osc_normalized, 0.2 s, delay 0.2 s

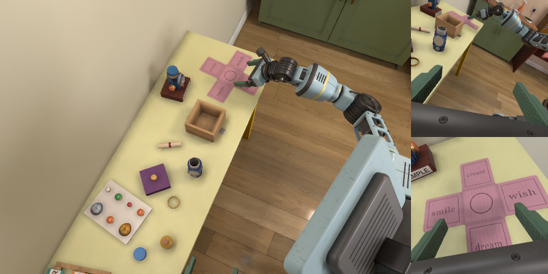R 590 -632 62, 74 -16 -65, -22 -98 0, 104. L 481 111 231, 0 -93 -36, -98 -7 19, 110. Camera 466 135 1179, 15 -37 -92, -95 -31 -3

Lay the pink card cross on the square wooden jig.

[-0.002, -0.005, -0.026, 0.000, 0.000, 0.000, -0.71, 0.000, 0.000, 0.000, 0.000, 0.000, 0.000, -1.00]
